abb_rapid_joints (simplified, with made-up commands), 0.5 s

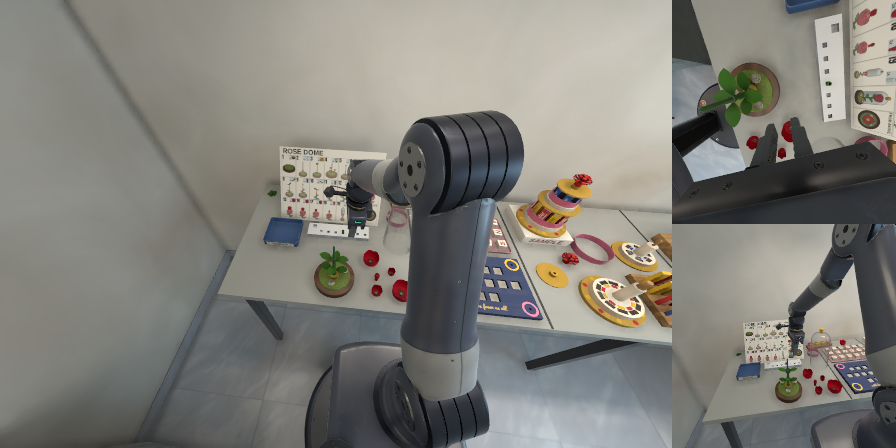R joints -18 35 89 6 55 -82, 482 158 191, -1 8 -100, 99 11 0, 22. Torso joints 538. Base. Head 6 50. Camera 17 161 779, 63 6 -77, 10 -100 0
MoveAbsJ [-18.0,35.2,89.2,5.9,55.0,-81.6], v10, fine, tool0;
g_MoveTo 21.6;
Set_torso [537.9];
Set_base [0.0,0.0,0.0];
Set_head [5.7,50.3];

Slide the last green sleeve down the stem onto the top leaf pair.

MoveAbsJ [-16.2,54.5,69.9,11.7,57.2,-103.1], v300, fine, tool0;
